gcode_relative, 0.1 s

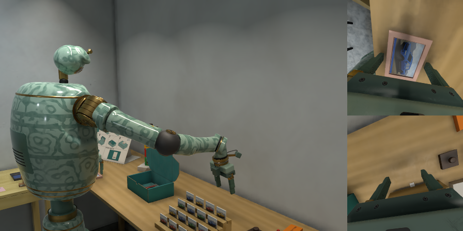R 511 -527 904, 20 -5 -98, -23 -97 0, 82. L 360 365 778, -1 1 -100, 98 -21 -2, 109. Base. Camera -571 -1319 1459, 69 71 -17, 72 -70 -1

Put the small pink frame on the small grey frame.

T2 G91 G1 X0.5 Y-0.2 Z0.3 A0.0 B0.0 C0.2 S106.0
